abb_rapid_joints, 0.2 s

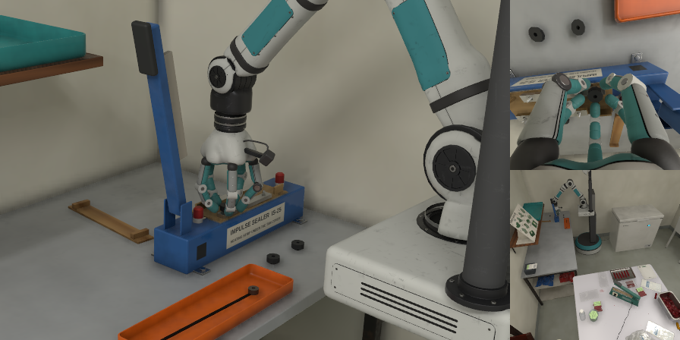R joints 1 25 112 0 43 -34, 553 -9 899, 0 0 -100, 84 54 0, 35, tips 0 -25 147, 25 -8 147, 15 21 146, -15 21 147, -25 -8 146. Torso joints 650. Base. Camera -454 1107 1498, 61 -72 -33, -75 -66 5
MoveAbsJ [1.2,25.3,111.6,0.1,43.1,-34.3], vmax, fine, tool0;
g_MoveTo 34.9;
Set_thumb [0.0,-25.5,146.6];
Set_index [24.7,-8.0,146.7];
Set_middle [15.0,20.7,146.4];
Set_ring [-14.8,20.6,146.7];
Set_little [-24.6,-8.2,146.4];
Set_torso [649.7];
Set_base [0.0,0.0,0.0];

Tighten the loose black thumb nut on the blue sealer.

MoveAbsJ [1.2,25.3,111.5,0.1,43.1,-60.5], vmax, fine, tool0;
g_MoveTo 35.7;
Set_thumb [0.0,-26.0,146.5];
Set_index [24.4,-8.1,146.8];
Set_middle [15.2,21.0,146.6];
Set_ring [-14.2,20.4,146.0];
Set_little [-24.6,-7.8,146.0];
Set_base [0.0,0.1,0.0];
